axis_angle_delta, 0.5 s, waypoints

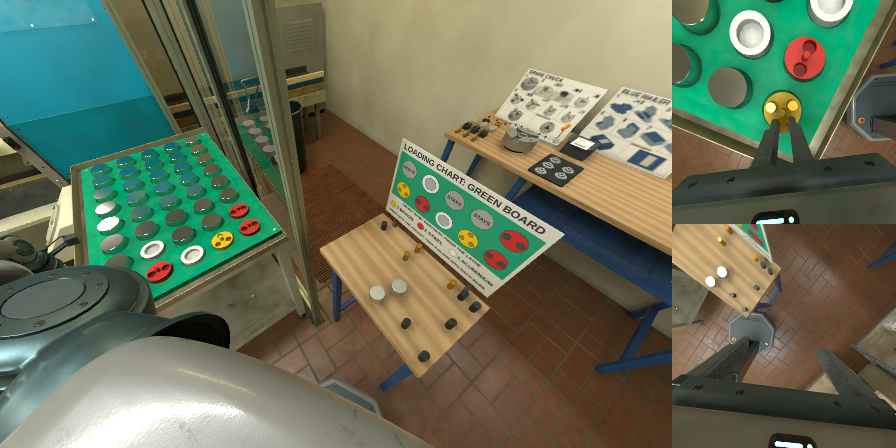R 333 -358 485, 0 0 -100, 0 -100 0, 128. L 100 808 74, 14 1 -99, 7 -100 0, 19. Base. Head 25 50. Camera 122 34 763, 58 27 -77, 42 -91 0

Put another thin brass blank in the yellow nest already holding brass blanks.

right position: 0.0 0.0 0.0
left position: 0.1 0.0 -1.4; gripper: 0.0
base: 0.0 0.0 0.0
